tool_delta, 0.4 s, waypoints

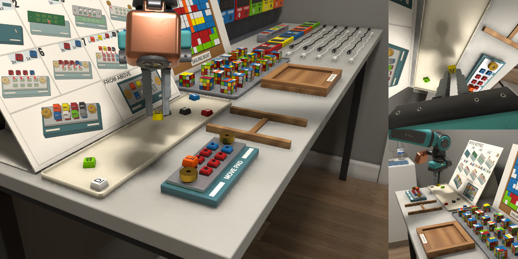R -61 218 589, 1 98 -20, 99 1 11, 15. Camera 293, 0 40 92, 100 1 0

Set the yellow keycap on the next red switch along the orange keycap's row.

R434546521482498420498
